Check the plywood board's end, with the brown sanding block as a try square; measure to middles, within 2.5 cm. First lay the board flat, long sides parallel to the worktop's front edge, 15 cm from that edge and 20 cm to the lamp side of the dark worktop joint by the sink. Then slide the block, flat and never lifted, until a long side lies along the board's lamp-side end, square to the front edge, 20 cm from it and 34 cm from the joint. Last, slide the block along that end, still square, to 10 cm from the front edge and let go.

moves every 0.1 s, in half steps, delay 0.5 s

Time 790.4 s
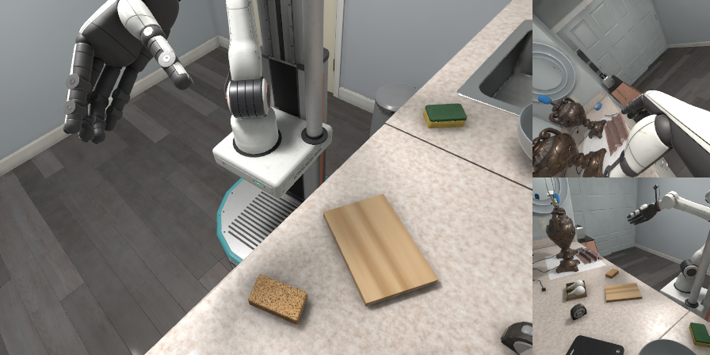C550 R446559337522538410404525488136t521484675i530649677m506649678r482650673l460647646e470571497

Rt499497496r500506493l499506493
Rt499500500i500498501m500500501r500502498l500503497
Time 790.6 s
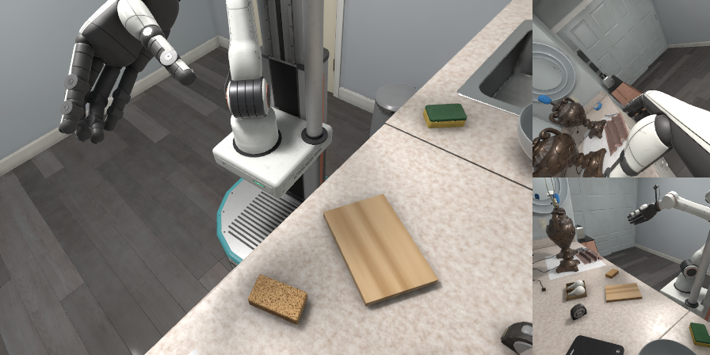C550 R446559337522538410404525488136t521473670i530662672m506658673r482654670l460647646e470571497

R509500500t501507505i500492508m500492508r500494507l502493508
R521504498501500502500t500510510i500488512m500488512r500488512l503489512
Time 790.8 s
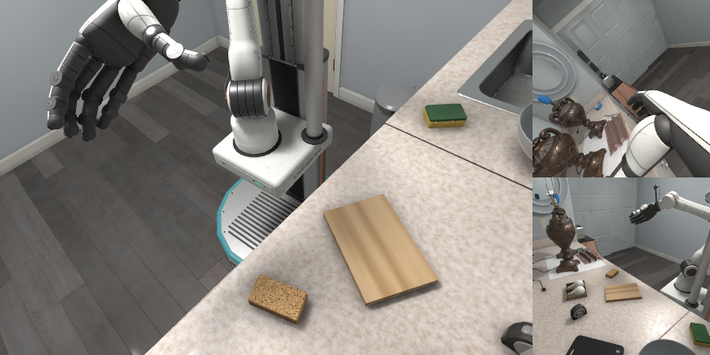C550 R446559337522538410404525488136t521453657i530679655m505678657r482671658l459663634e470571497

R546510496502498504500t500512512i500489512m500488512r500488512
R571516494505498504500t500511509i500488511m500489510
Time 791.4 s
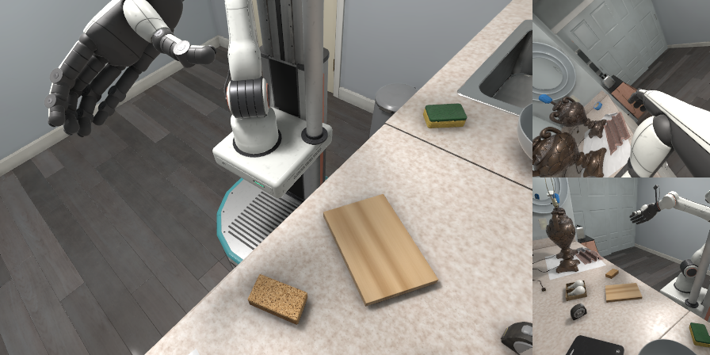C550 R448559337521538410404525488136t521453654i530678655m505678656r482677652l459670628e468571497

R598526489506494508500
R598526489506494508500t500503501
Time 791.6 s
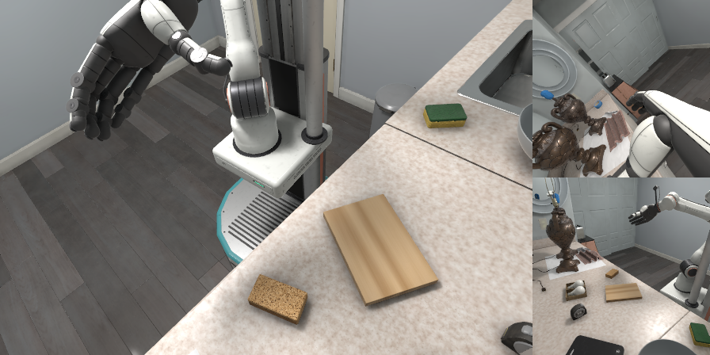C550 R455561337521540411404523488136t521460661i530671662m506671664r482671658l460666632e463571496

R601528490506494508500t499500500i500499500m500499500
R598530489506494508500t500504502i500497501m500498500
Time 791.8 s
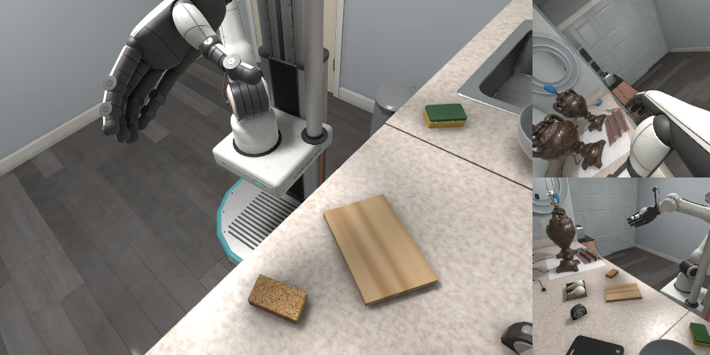C550 R466564336520542411403521488136t521463663i530668664m506668666r482669660l460664633e457570492

R596532490507494510500t500501500i500499500m500499500
R596534490509492509500t501505502i500498501m500499501
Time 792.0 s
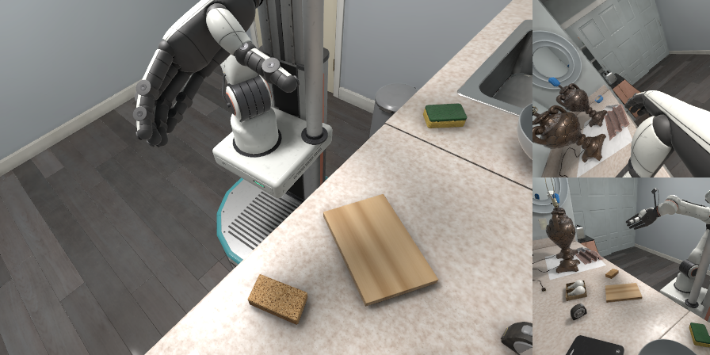C550 R477567335520545413402518487136t521463663i530666666m506667666r482667661l460664634e453568486

R594536489510492511500t500508503i500497502m500498501
R592538490508494511500t500499500i500502500m500501500
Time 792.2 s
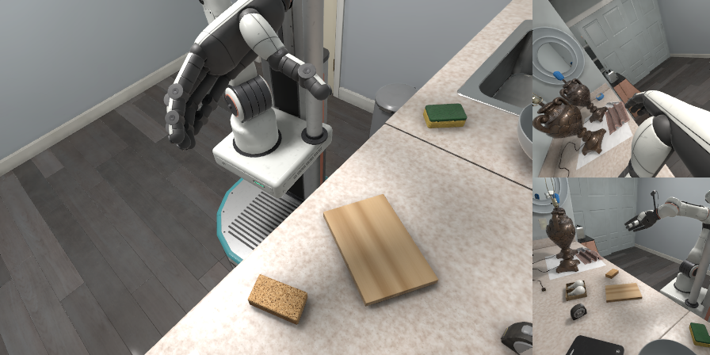C550 R488569334519547414402515487136t521465663i530666666m506667667r482667661l460664634e453566479

R590544491509492513500i500503499
R587550490512492514500t500495498
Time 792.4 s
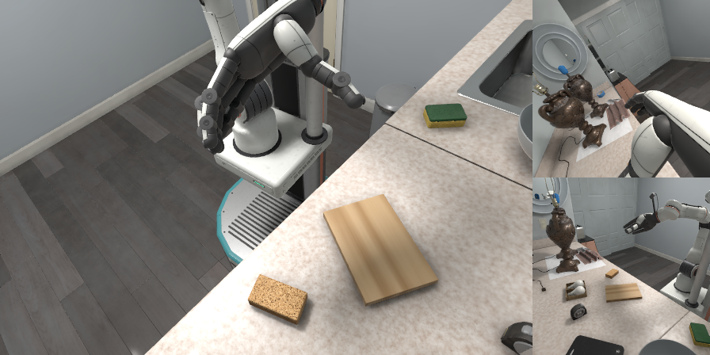C550 R499573333518550415402512486136t521465664i530665666m506666666r482667661l460664634e455564472

R577556491514492518500
R565564491515490519500
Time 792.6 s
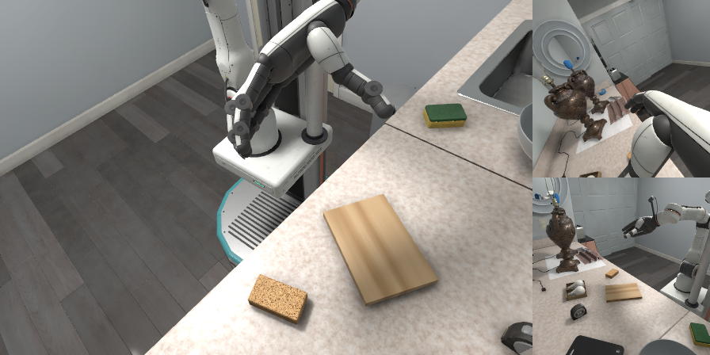C550 R509577332518553417402508484136t521468665i530664666m506665667r482667661l460664634e459563465

R542556494513490516500
R521542496511494512500
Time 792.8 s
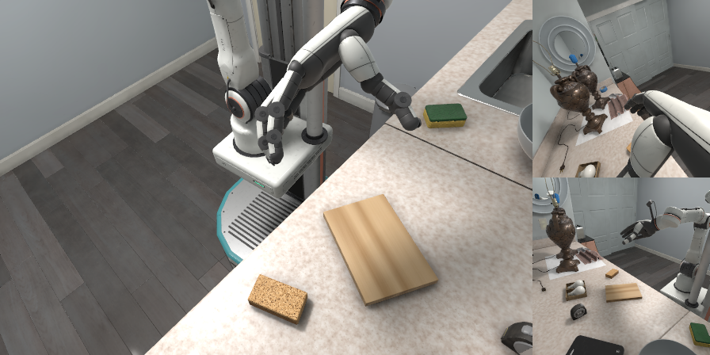C550 R520581331516557419402504483136t521472666i530662667m506664667r482667661l460664634e465562459

R504522500505496506500
hold
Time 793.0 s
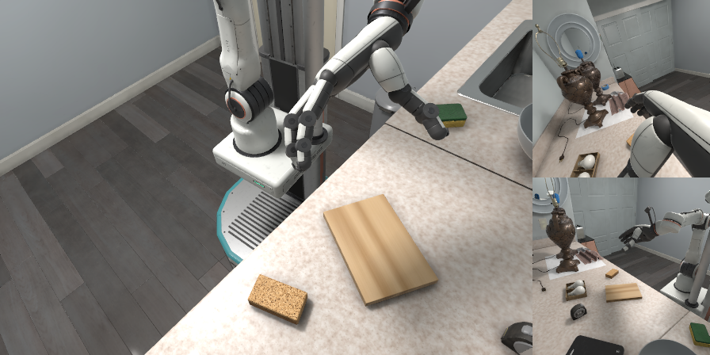C550 R529587330514561422402499481136t521467665i530665666m506666667r482667661l460664634e471562454

hold
hold
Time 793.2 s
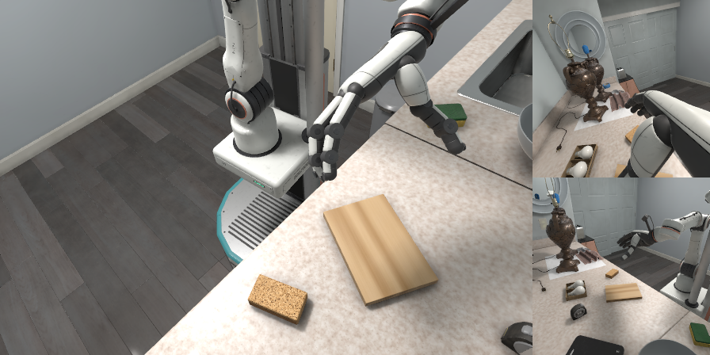C550 R537594329511567426403492478136t521467665i530666666m506666667r482667661l460664634e477562449

hold
hold
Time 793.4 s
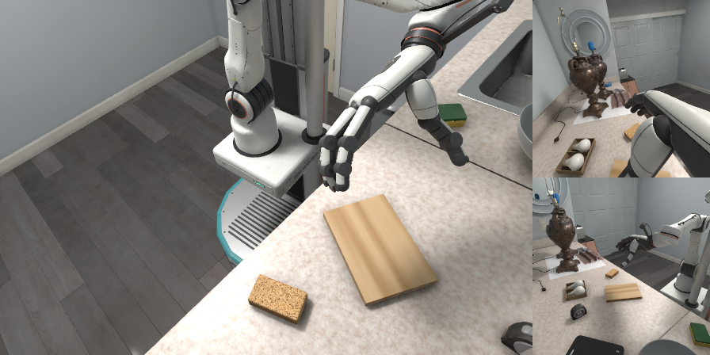C550 R540599329509570429404488475136t521467665i530666666m506666667r482667661l460664634e480563447

hold
R495498503
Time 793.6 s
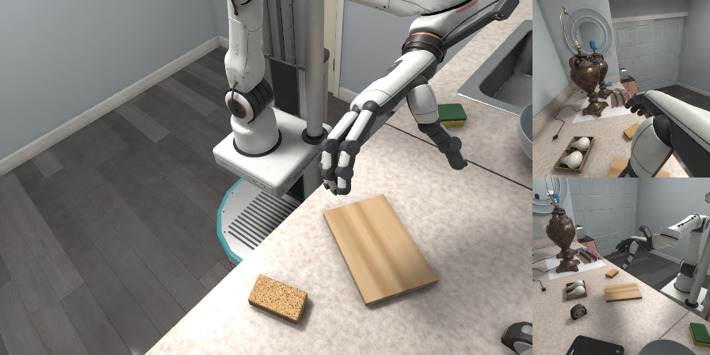C550 R540601329509571430404487474136t521467665i530666666m506666667r482667661l460664634e480563447

hold
hold
hold
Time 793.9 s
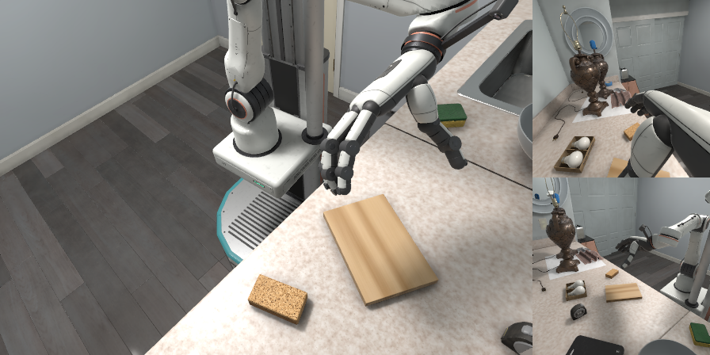C550 R540600329510571430404488474136t521467665i530666666m506666667r482667661l460664634e480563447

hold
R498504501e504508498
R498516501e504518498
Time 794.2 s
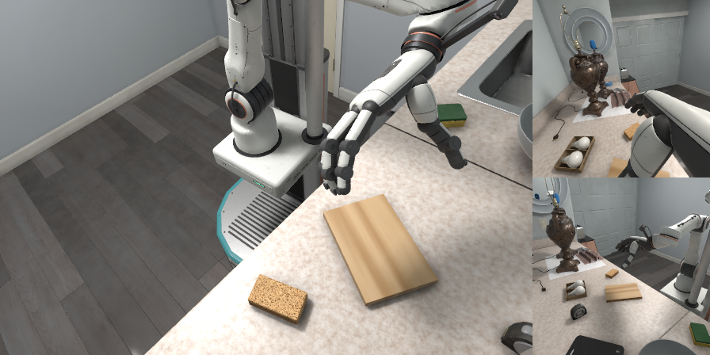C550 R540600329510571430404488474136t521467665i530666666m506666667r482667661l460664634e480563447

R498528501e502528499
R498536501e502536499
R498544501500500500500e502542499
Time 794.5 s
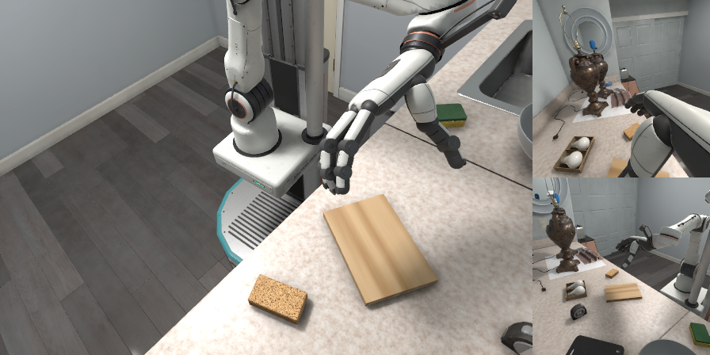C550 R539600329510571430404488474136t521467665i530666666m506666667r482667661l460664634e480563448

R498552501e502544499
R496548502e502544499
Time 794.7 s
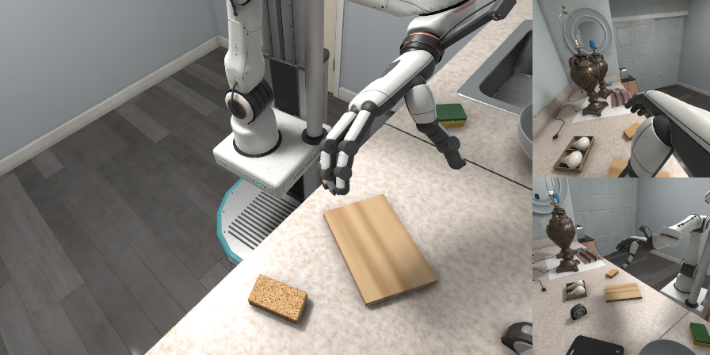C550 R539601329510571430404488474136t521467665i530666666m506666667r482667661l460664634e480563448

R496540502e502542499
R498538501e502542499
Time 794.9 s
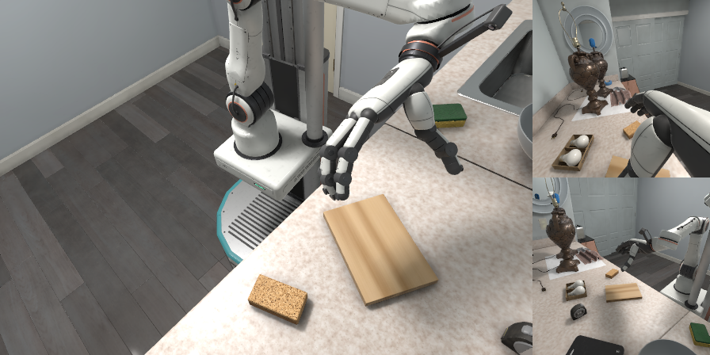C550 R540605329510571430404488474136t521467665i530666666m506666667r482667661l460664634e480566447

R498540501e502542499
R498542501e502542499
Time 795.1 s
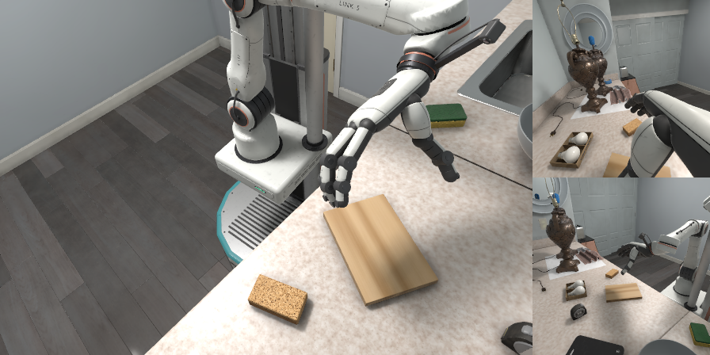C550 R540610329510571430404488474136t521467665i530666666m506666667r482667661l460664634e480571447

R498538501e502542499
R498536501e502542499
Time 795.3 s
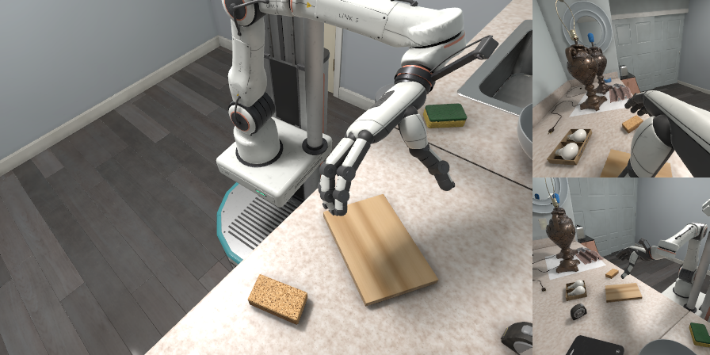C550 R539616329510571430404488474136t521467665i530666666m506666667r482667661l460664634e480575447

R498540501e502544499
R497542499e502542499
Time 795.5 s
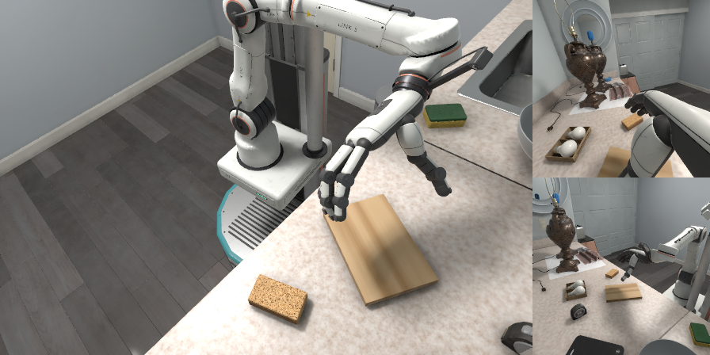C550 R540620329510571430404488474136t521467665i530666666m506666667r482667661l460664634e480580447

R497540499e502540499
R496538502e502540499
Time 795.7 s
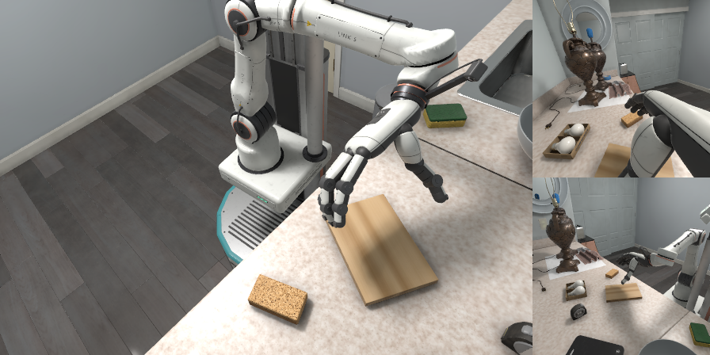C550 R540625329510571430404488474136t521467665i530666666m506666667r482667661l460664634e480585447

R496538502e502542499
R498542501e502542499
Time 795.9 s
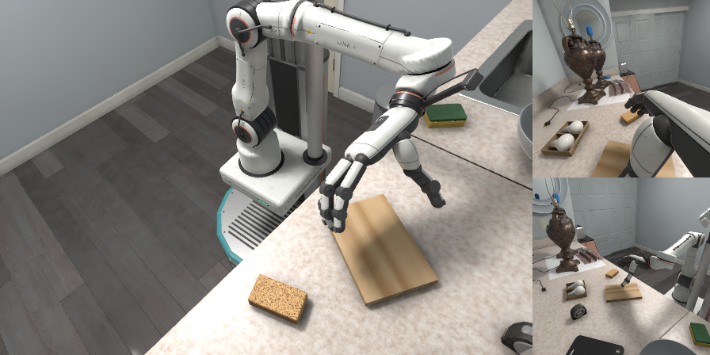C550 R540629329510571430404488474136t521467665i530666666m506666667r482667661l460664634e480589447

R498538501e502542499
R498538501e502542499
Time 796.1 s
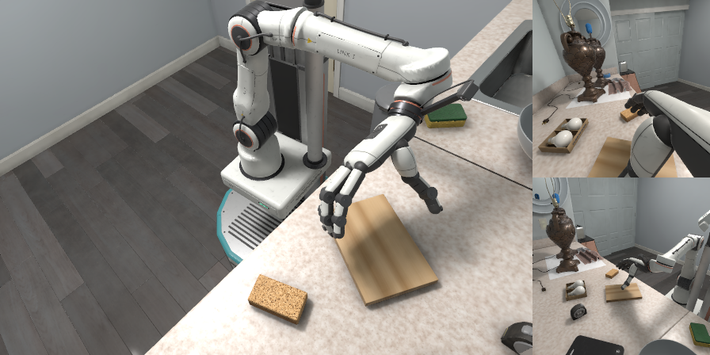C550 R539634329510571430404488474136t521467665i530666666m506666667r482667661l460664634e480594447

R498534501e502542499
R498528501e502540499
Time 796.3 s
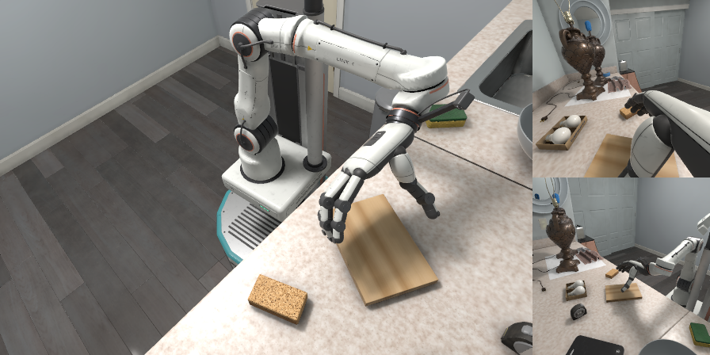C550 R539638329510571430404488474136t521467665i530666666m506666667r482667661l460664634e480598447

R498516501e502528499
hold
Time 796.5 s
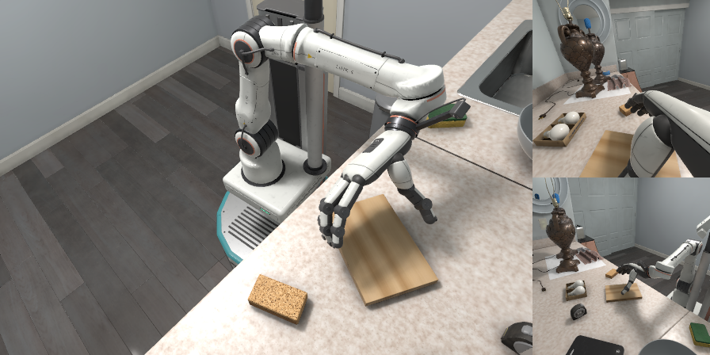C550 R539643329510571430404488474136t521467665i530666666m506666667r482667661l460664634e480603447

hold
hold
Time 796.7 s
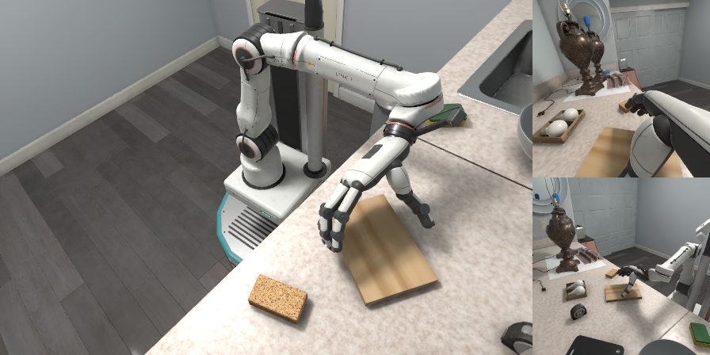C550 R539647329510571430404488474136t521467665i530666666m506666667r482667661l460664634e480607447

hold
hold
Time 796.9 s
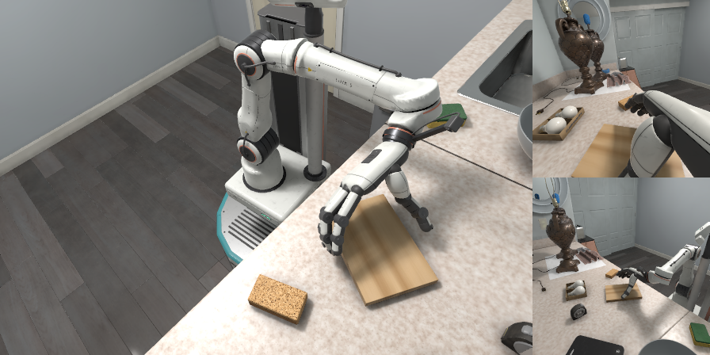C550 R539650329510571430404488474136t521467665i530666666m506666667r482667661l460664634e480612447

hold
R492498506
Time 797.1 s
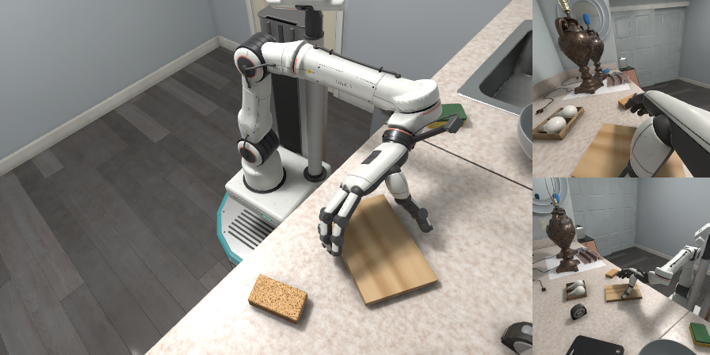C550 R539650329510571430404488474136t521467665i530666666m506666667r482667661l460664634e480613447

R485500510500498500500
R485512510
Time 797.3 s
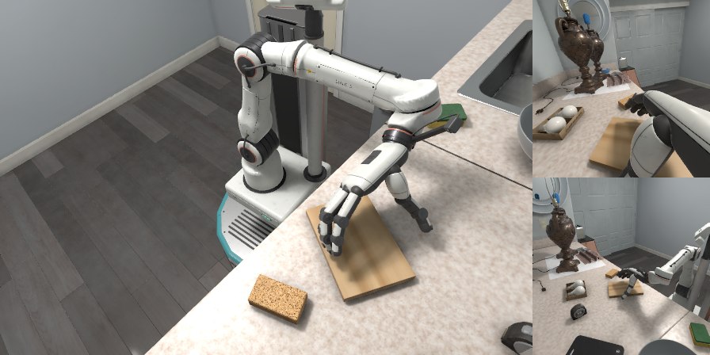C550 R539650329510571430404488474136t521467665i530666666m506666667r482667661l460664634e480613447

R491526505
R496530502
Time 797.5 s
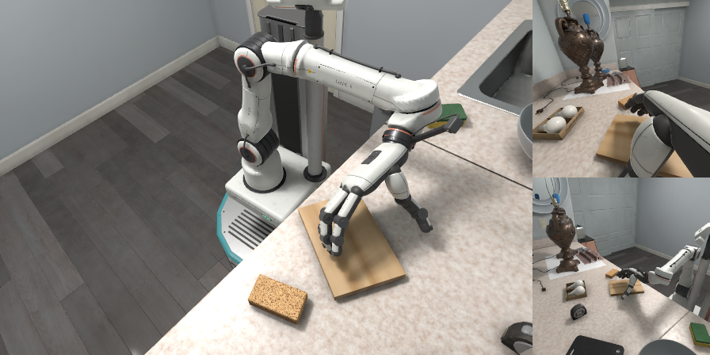C550 R539650329510571430404488474136t521467665i530666666m506666667r482667661l460664634e480613447

R496526502t500503502i500497502m500498502r500498502l500496503
R498516501t500504503i500499500m500499500r500496504
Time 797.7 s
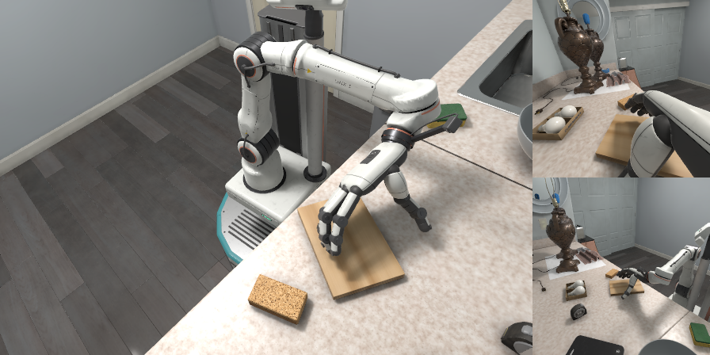C550 R539650330510571430404487474136t521467665i530666666m506666667r482667661l460664634e479613448

R498510501t500506502i500497501m500498500r500494505l500495504
Rt500510503i500495502m500497500r499493505l500497503
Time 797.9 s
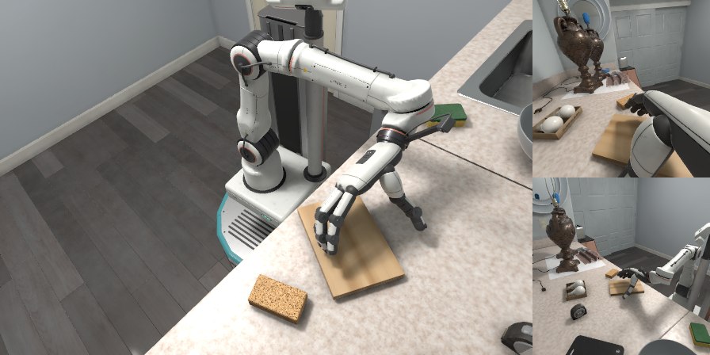C550 R537652331510571430404488473136t521467665i530666666m506666667r482667661l460664634e477613449

R500504500t500515505i500492504m500496502
R499502498
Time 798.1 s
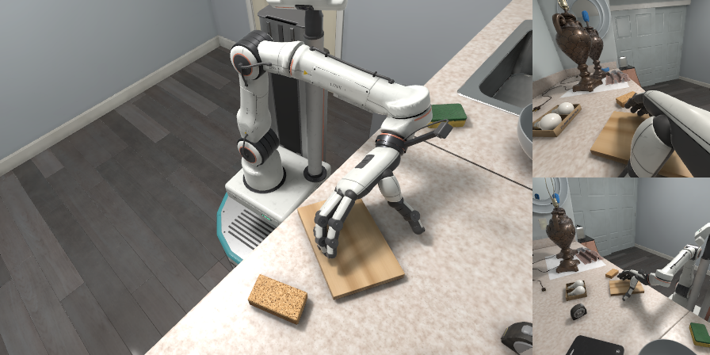C550 R537655331510571430404487473136t521467665i530666666m506666667r482667661l460663634e477613449

Rt501508503i500496502m500498501
Rt501505501i500497501m500498501r498493503l500499500
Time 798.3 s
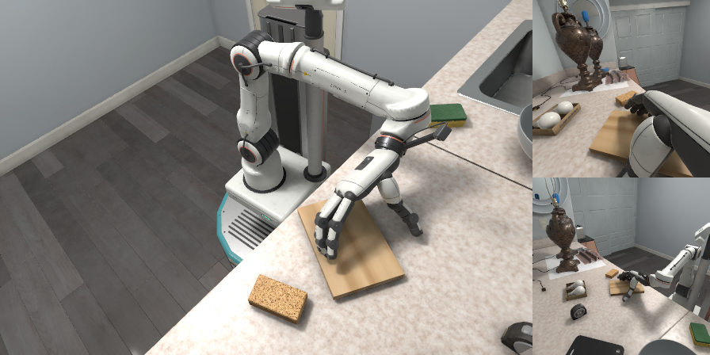C550 R537656331510571430404487474136t521470667i530664667m506665667r484667663l460660637e477613449

Rt500503501m500498501r498493503
Rt500503501i500498501m500497501r498492504l500499501
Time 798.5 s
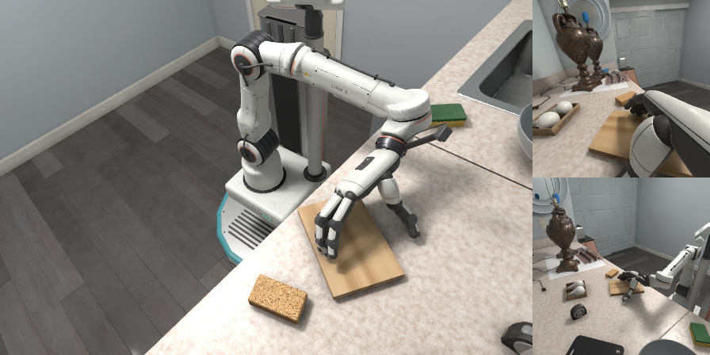C550 R537657331508571430404486474136t521476668i530661668m506663667r485666664l460658638e478613449

Rt500502501i500498501m500498501r498492504
Rt500502501i500497502m500498502r498491504l499501500
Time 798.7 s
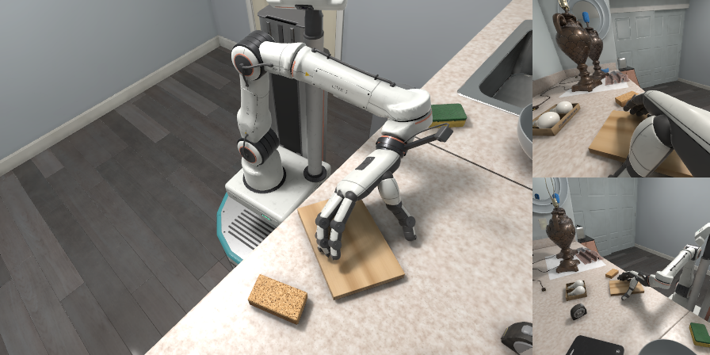C550 R537656331508571430405486474136t521485672i530656670m506661669r485666665l460656640e478613449

Rt500502501i500497502m500498502l499499500
Rt500503501i500497502m500497502r498490504l499498501
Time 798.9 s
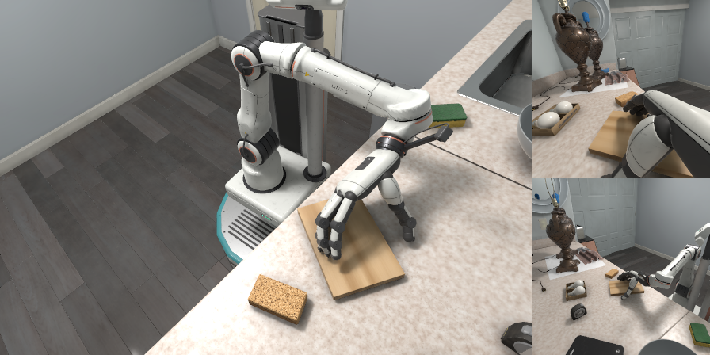C550 R537656331508571430405486474136t522488672i530654671m506660669r485665665l461654641e478613449

Rt500504501i500497502m500497502r498490505l499498502
Rm500497501r498489505l499498502
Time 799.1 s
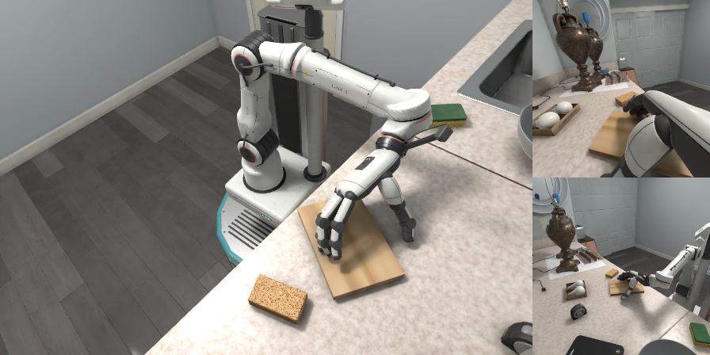C550 R537656331508571430405485474136t521489673i530653671m506658670r485665665l462653642e478613449

Rt500503501i500498501m500498501l499497502
Rt500502501i500498501m500498501r497489504
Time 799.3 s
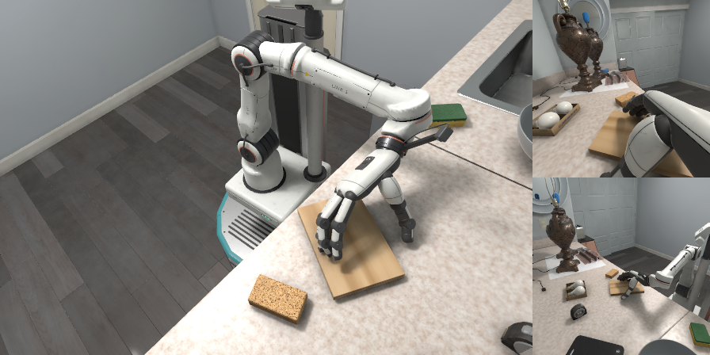C550 R537656331508571430405485474136t521491674i529652672m506657671r485664666l461653642e478613449

Rt500502501i500498501m500498501r497489504
Rt500502501i500498501m500498501r497489505l500498502
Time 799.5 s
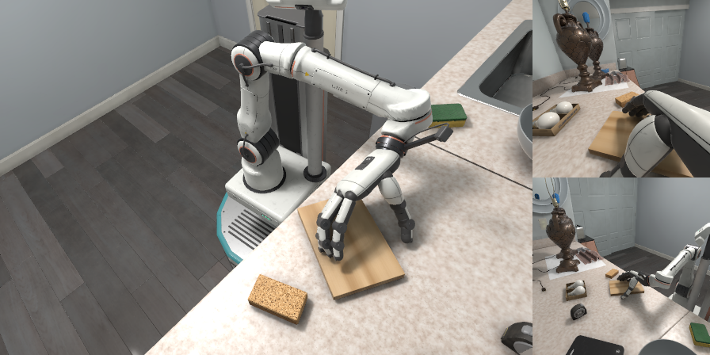C550 R537656331508571430405485474136t522492674i529650674m506655672r485664666l461652642e478613449

Rt500507503i500493503m500494503r498486505l500496503
Rt500495501i500495503m500490504r497484505l499494504
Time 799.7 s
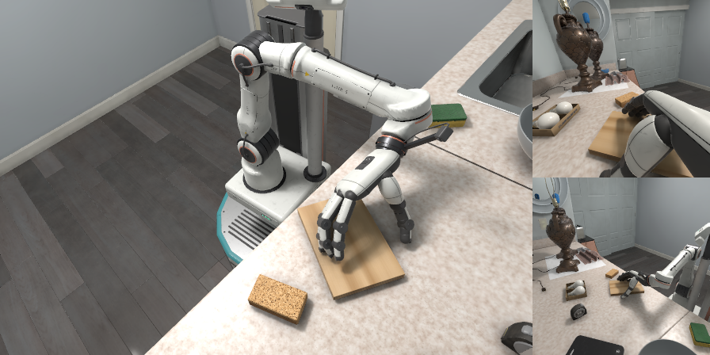C550 R537656331508571430405485474135t521495675i529648675m506654673r485663667l461652643e478613449

R500500500t500494500i501496502r496481505l499494504
R500490500t500492499i501500500m500496501r496481505l499492505
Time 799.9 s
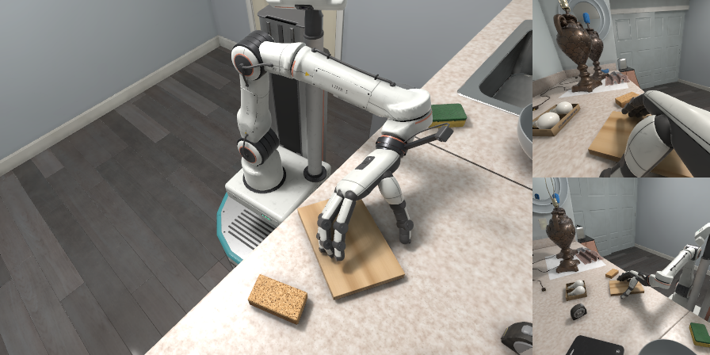C550 R537656331508571430405485474133t521496675i529647675m506653674r485662667l460651643e478613449

R492478502t500491498i500506499m500505500r496483505l499496502
R482464505t500488496i500512496m500512498r496493502l500504497
